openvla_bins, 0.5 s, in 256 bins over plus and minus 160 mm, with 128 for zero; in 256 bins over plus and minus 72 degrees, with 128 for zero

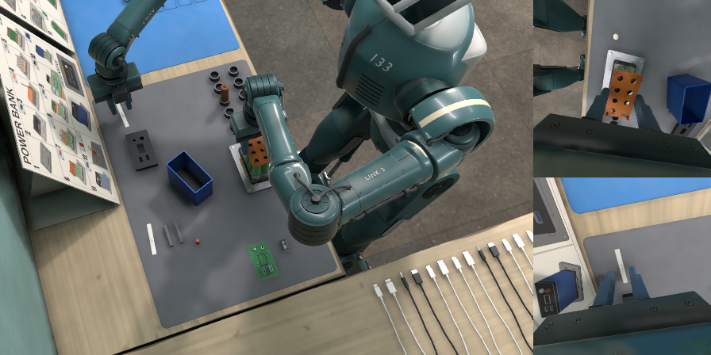R -342 -167 1651, -5 46 89, 91 -34 23, 26. L -22 -71 1550, -6 47 88, -94 28 -21, 45. Base. Camera 1432, 6 -47 -88

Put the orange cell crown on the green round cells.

128 128 128 128 128 128 60 127 133 140 128 128 128 81 128 128 128
